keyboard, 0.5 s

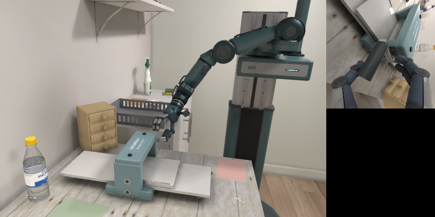R 4 403 898, -43 63 -65, -56 -75 -35, 60, tips 0 -39 123, 10 35 123, -10 35 123. Camera 518, 1 32 95, 100 -3 0

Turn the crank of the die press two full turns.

> a30 r65 w6 x14 thumb 0 3 -1
